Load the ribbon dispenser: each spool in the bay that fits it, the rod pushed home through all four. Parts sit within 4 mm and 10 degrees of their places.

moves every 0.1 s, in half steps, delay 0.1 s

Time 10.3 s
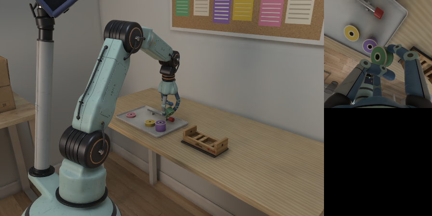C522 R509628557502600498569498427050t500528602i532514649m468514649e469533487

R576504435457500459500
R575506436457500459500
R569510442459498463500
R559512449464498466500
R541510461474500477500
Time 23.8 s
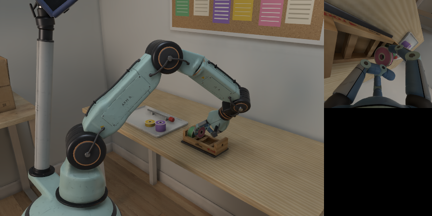C522 R544642523456577546447436556052t500528603i533517648m468516648e502547472

R500516500
hold
hold
hold
hold
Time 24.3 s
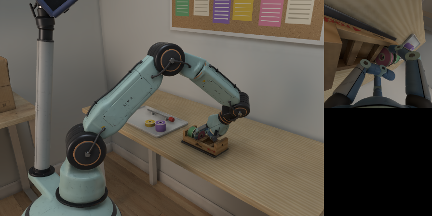C522 R544646523456577546446436556052t500528603i533517648m468516648e503548472

Ri506503500m492504500
Ri510506500m486508500
Ri514508499m485509499
Ri505504499m493505499
Ri498501499m502500499
Ri495499499m506498499
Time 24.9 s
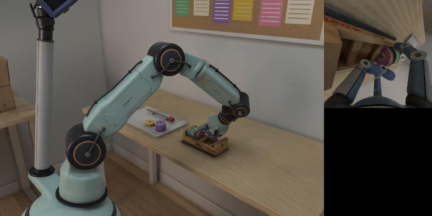C522 R544645523456577546446436556070t500528602i544524648m455524648e503548472

hold
hold
Rm502500500
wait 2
R497492502499500498500
R490480507497498495500
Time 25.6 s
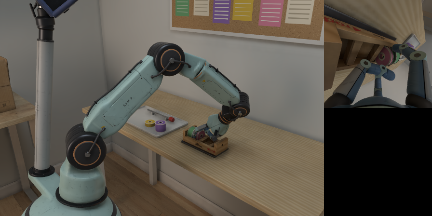C522 R544645523457577546446437556063t500528602i540523647m461523647e503548472

R477468519492498486500
R464462532489496474500
R447462547482494464500
R436470555477494457500
R431478558475494454500
